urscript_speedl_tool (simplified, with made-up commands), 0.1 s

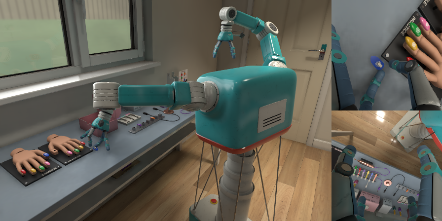R 329 188 1310, 0 100 0, -82 0 -57, 126, tips 0 -73 123, 72 0 123, 0 72 123, -72 0 123. L -332 542 915, -34 82 -46, -48 -58 -66, 15, tips 0 14 123, 96 0 109, 0 -14 123, -92 0 112. Base. Camera 560, 0 37 93, 100 0 0

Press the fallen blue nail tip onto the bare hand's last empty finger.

right: speedl(in_tool([0.000, 0.000, 0.000, 0.00, 0.00, 0.00]), a=5)
right: rq_move(0)
right: set_thumb([0.000, 0.000, 0.000])
right: set_index([0.000, 0.000, 0.000])
right: set_middle([0.000, 0.000, 0.000])
right: set_ring([0.000, 0.000, 0.000])
left: speedl(in_tool([0.019, -0.012, -0.010, 0.00, 0.00, 0.00]), a=5)
left: rq_move(225)
left: set_thumb([0.000, 0.000, 0.000])
left: set_index([0.000, 0.000, 0.000])
left: set_middle([0.000, 0.000, 0.000])
left: set_ring([0.000, 0.000, 0.000])
set_base([0.000, 0.000, 0.00])
